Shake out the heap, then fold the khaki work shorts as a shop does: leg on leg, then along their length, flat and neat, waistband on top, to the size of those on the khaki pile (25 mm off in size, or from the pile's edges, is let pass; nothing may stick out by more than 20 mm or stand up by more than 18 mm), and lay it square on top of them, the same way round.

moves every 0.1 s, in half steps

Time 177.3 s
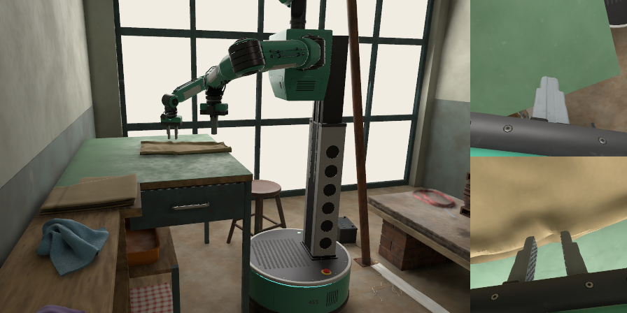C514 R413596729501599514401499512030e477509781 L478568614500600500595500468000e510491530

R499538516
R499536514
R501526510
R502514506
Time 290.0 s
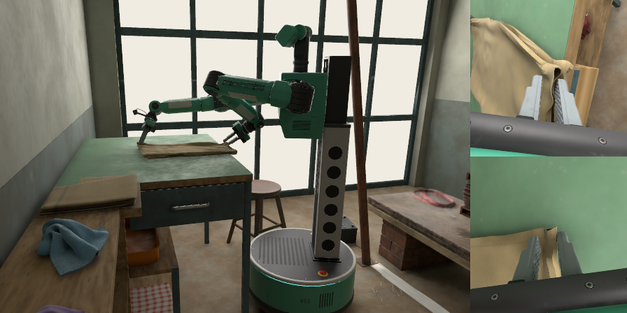C514 R373599707469584455460531586024e483545746 L487600716420559506559579517018e479516655

R501500510 L504498500502500500504
R499500512504502502500 L508498503
R499498512508504505500 L514498503
R501498516510506505500 L518496503
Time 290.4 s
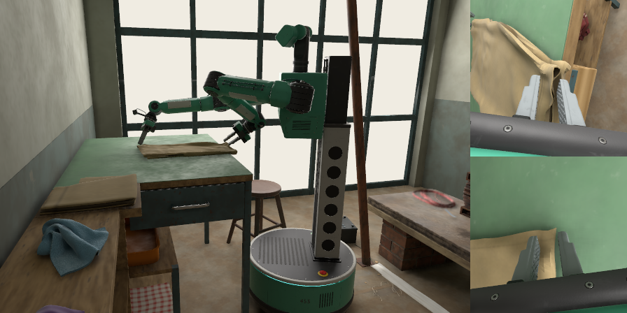C514 R372599709467584457460529587024e483545746 L488600716420559506559579517022e480516656

R503498516510506503500 L522494503
R503498516512506503500 L524492504
R503496516510506503500 L524492504
R505498516510506503500 L520492501
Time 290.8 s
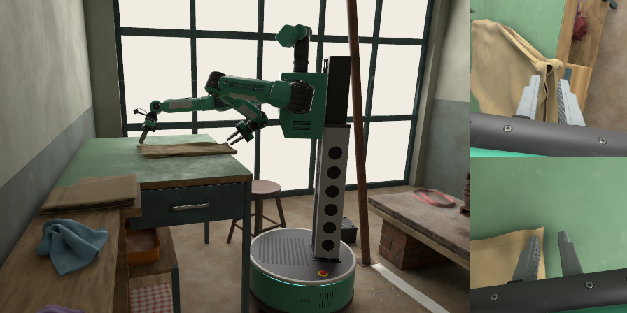C514 R371600714463587466464520591024e483545750 L492598717420559506559579517022e481517659

R505496518510504503500 L514490497500502502508
R509488519510498501500 L509484491
R513478519510492499500 L505480484502502504500
R519466521512490499500 L502476476502504504500
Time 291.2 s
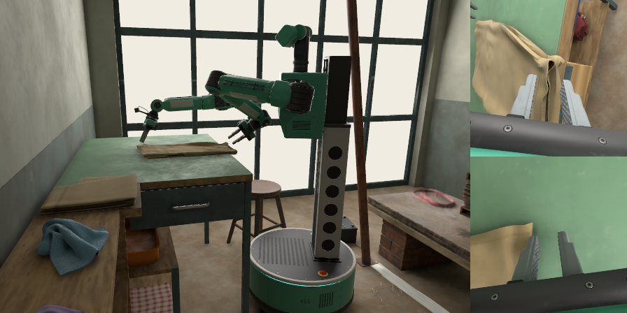C514 R372598718463589472463514592024e484544754 L494596716419558508558580517030e481515659

R523454524510490499500 L500472472502504504500
R524448524510490497500 L498468470502504504500
R525452522510490497500 L500470472502504504500
R521462517510490497500 L500478476502502504500
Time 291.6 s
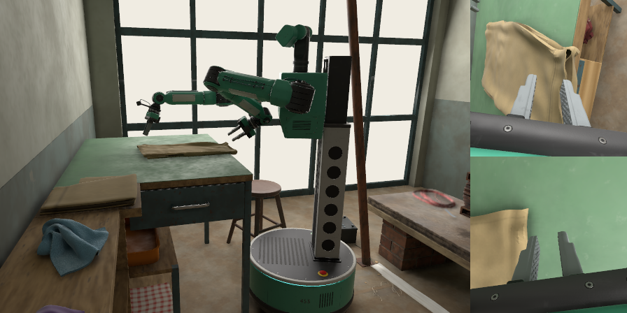C514 R376588723466591477456507590024e485539762 L494590710418556511557581516030e480510654

R515472511510490497500 L499484484502502504500
R508484505
L500496496
hold
L502498498
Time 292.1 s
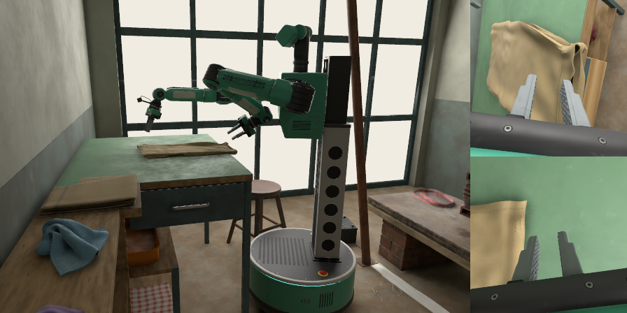C514 R378585725469593479452504588024e485537763 L494588708417554512555582516030e479509653

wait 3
R502498496
hold
R502498498
hold
hold
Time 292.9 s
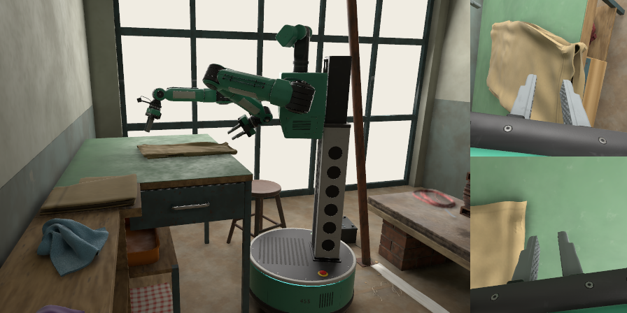C514 R378585725469593479452504588024e485537763 L494588708417554512555582516030e479509653

B496498500
B485494502
B470489505
B458484506
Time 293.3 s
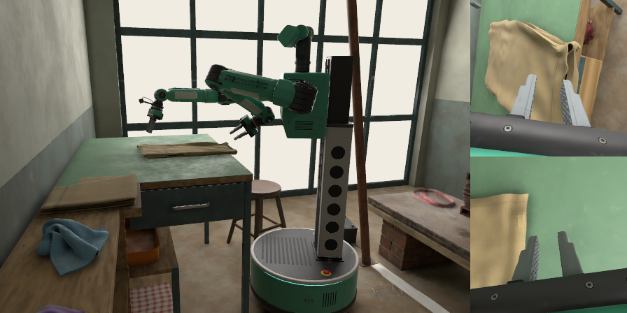C514 R383586725469593479452504588024e491537765 L499588709417554512556581516030e486509654

B453482506
B456483506
B467487505
L492502495500500500500 B482493503
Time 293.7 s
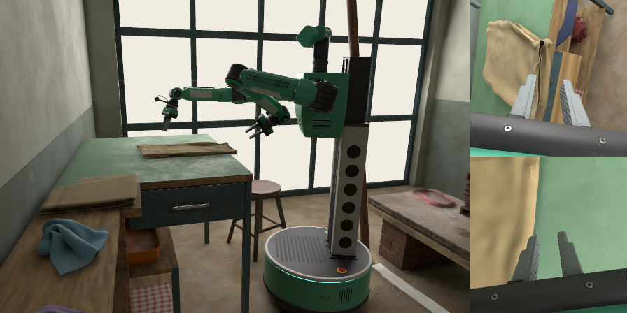C514 R402584727469592478450504587024e508537767 L519587713416554510555582517030e505509657

hold
hold
hold
hold
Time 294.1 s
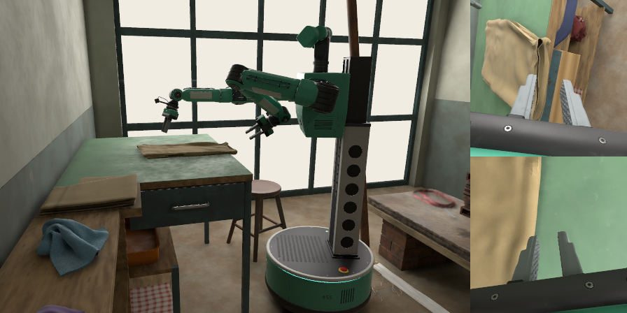C514 R402586726470593478450504587024e508537767 L518588713416554510555582517030e506509657

hold
hold
hold
hold
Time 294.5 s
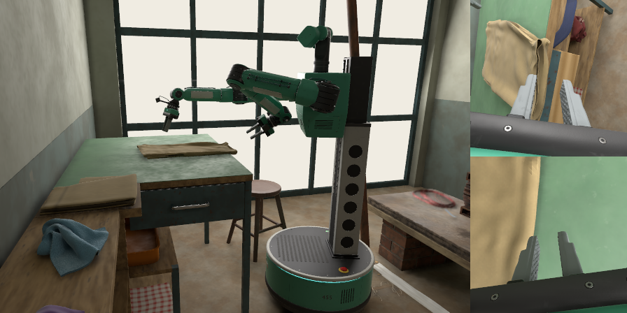C514 R403585727469593478450504587024e509537768 L519588713416554510555582517030e506509657

hold
hold
R510496501508492503526 L502500496500500500540
R516494503514484503500 L500502494
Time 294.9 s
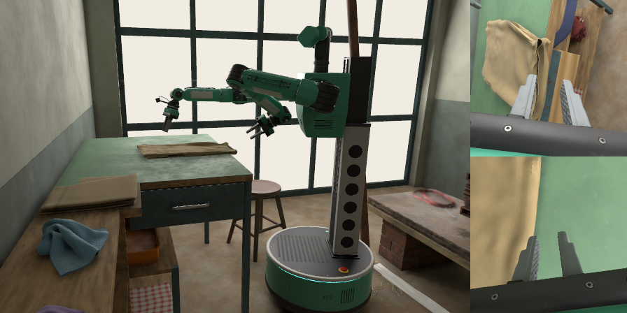C514 R403585727469593479448502586026e509537768 L519588713416554510555582517038e506509657

R526490506518480503500 L497502492
R536488508518478503500 L495504488
R545486511518480503500 L495508486500502500500
R551484511518480505500 L495510484
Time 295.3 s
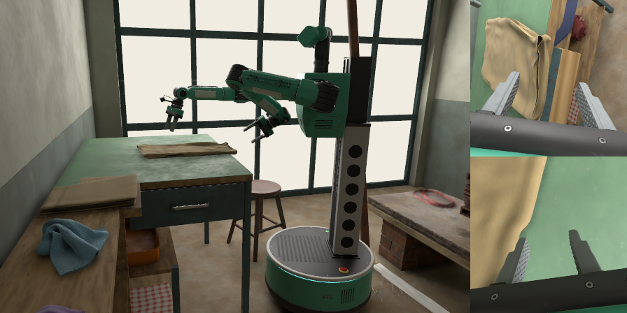C514 R410583729469594487436490576050e511536776 L517589711416554510555582516070e505509656

R557484512518480503500 L493510480
R561484514518480503500 L491512477
R561484514518480503500e521484547 L487512477
R563486512516480503500e525486548 L487512477
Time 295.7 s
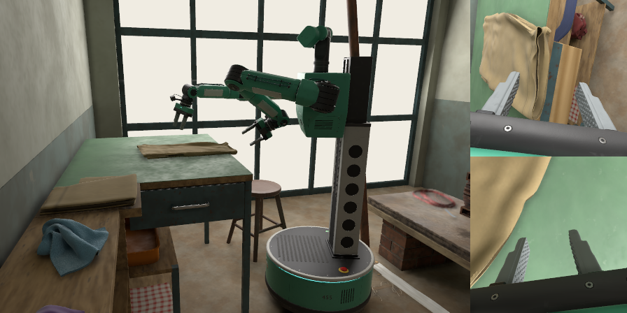C514 R422580732467594495427477564050e517533789 L515592707416554511555582516070e504509652

R561490512516478503500e521486541 L490512475
R559492512516480503530e524490538 L490514475500502500500e495504482
R556496508512482507500 L488514475
R556496504505482512500 L488512475
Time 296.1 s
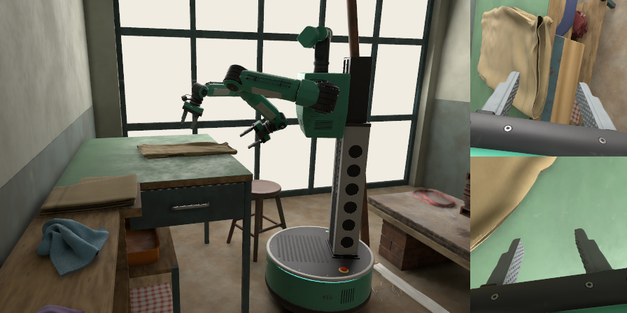C514 R434578735463593500420468550074e523531799 L512595702416554511555582516070e502510648

R560504502501482514500 L489514477
R562502502501484516500 L489512479
R564502500501484516500 L491508481
R566504498501482514500 L493508482500500500525
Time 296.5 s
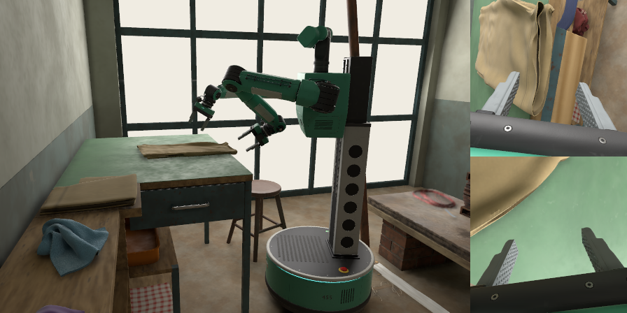C514 R446579736452588496419457539080e532533810 L510598698417554511555582515070e501510645

R566506498501482514500e545504545 L491506483
R566506496501484514500 L491506485
R565506494501484516500 L491506483
R563506492501482516500 L493506484
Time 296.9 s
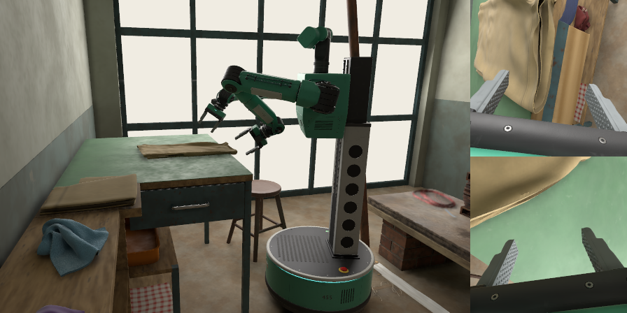C514 R460581736443582491420447529080e542535819 L508600695417554512555582515095e500511642

R559508492501482514500 L493506486
R555508492501484514500 L491506485
R549508489501484516500 L491506483
R545508487499482516515 L491506483
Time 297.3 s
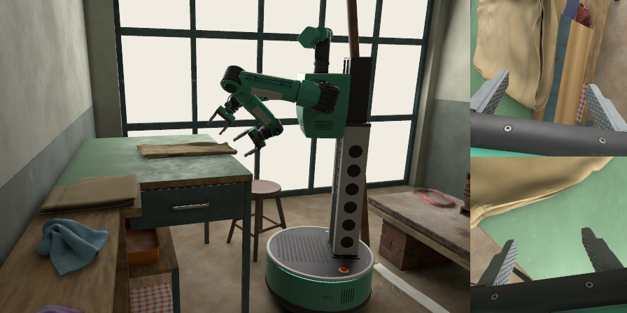C514 R471583735435575484424438519080e551538825 L506601692417554511555582515095e500511639

R539508485499482512500 L493506486e497496490
R537508484499482510500 L493506486e497496490
R535510482499480510500 L491506485e497498488
R537512482499480510500 L491506485e497496488
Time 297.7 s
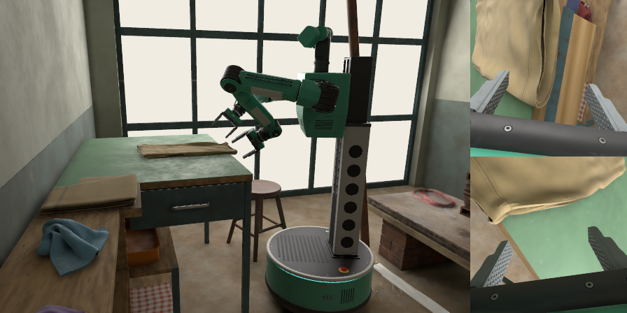C514 R479585732432569475428432509095e557540829 L504603689417554511555582515095e499511637

R535512480499480510500 L493504487e497498488
R535512480497482510500 L495504488e497500488
R533514480497482510500 L495504488
R531514480499480508500 L495502490
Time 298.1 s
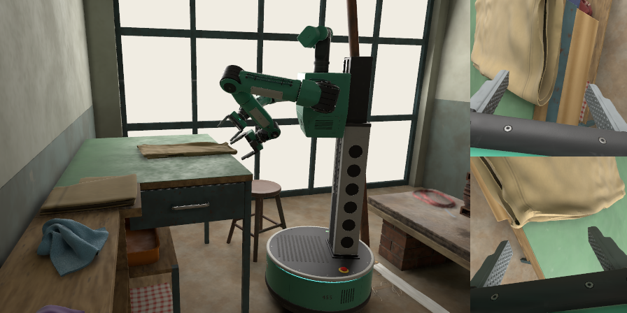C514 R486588728431563464432426500095e562542831 L502604687417554511555582515095e499511635

R527514482499480508500 L495502490
R527514482499482510500 L495502490
R525516480499482510500 L497502492
R523516479497480510500 L498500494
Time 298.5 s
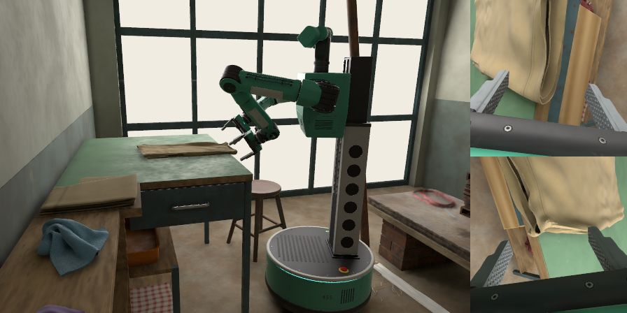C514 R491592724433559455438422491095e566544833 L500605685417554511555582515095e498511633

R517516481497480510500 L500500496
R515516481499482510500
R509518481500488506500
R505520482 L500498498
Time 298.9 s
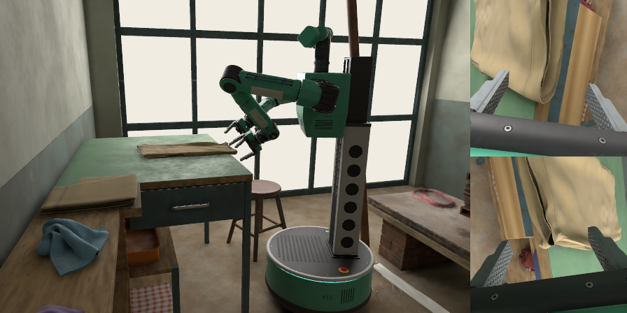C514 R494596721435554446445418484095e568547833 L500605685417554511555582515095e498511633

R501522482
R499524482
R495522480
R495520482
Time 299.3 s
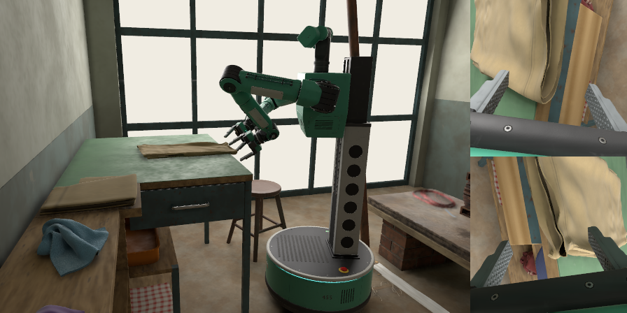C514 R493600717436554446445418484095e565552830 L500605685417554511555582515095e498511633

R493516486
R491514487
R487508489 L498500496
R485502491 L494500496
